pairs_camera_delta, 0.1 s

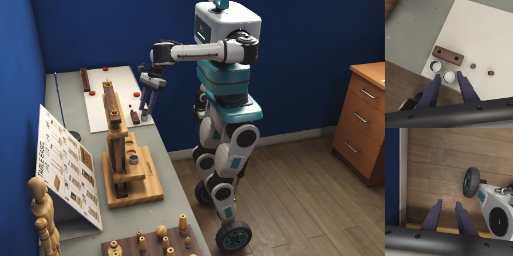R 43 29 2300, -3 84 54, 29 52 -80, 36. L -225 -87 1777, -27 93 26, -75 -37 55, 43. Base. Camera 1728, 3 -84 -54

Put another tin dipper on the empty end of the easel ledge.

R: position x=+0 y=+0 z=+0 | L: position x=+0 y=+0 z=+0 rotation rx=+0.1 ry=+0.0 rz=+0.0 grip=-15 | base forward=+0 left=+0 turn_left=+0.0
